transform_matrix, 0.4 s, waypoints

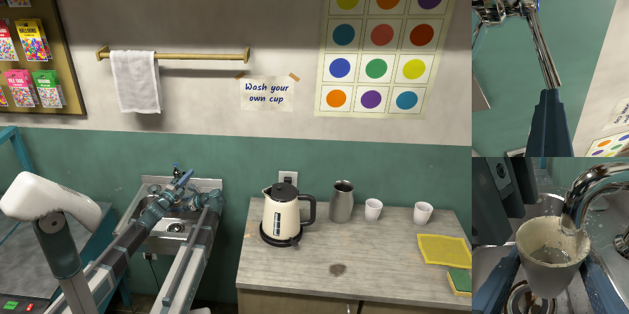R 683 -211 50, 49 78 -39, 85 -53 0, 63. L 702 -307 199, 69 -69 24, -17 17 97, 0. Camera -656 -270 1130, 83 -14 -54, -19 -98 -3
right matrix: 0.206 0.848 0.489 0.683 0.330 -0.530 0.781 -0.211 0.921 0.000 -0.389 0.050; gripper: 0.063
left matrix: 0.708 -0.169 0.686 0.702 0.707 0.165 -0.688 -0.307 0.003 0.972 0.237 0.199; gripper: 0.000

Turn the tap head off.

right matrix: 0.206 0.848 0.488 0.682 0.331 -0.530 0.781 -0.210 0.921 0.001 -0.390 0.051; gripper: 0.052
left matrix: 0.707 -0.168 0.687 0.702 0.707 0.164 -0.688 -0.307 0.003 0.972 0.235 0.200; gripper: 0.001
